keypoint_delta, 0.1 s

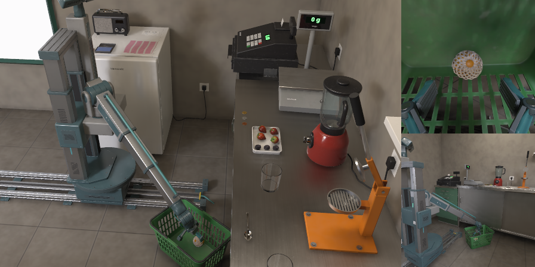R -24 1941 1608, 23 95 23, -72 0 69, 96. Base. Camera 2053, 0 59 81, 100 0 0

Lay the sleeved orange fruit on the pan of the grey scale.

R512544511
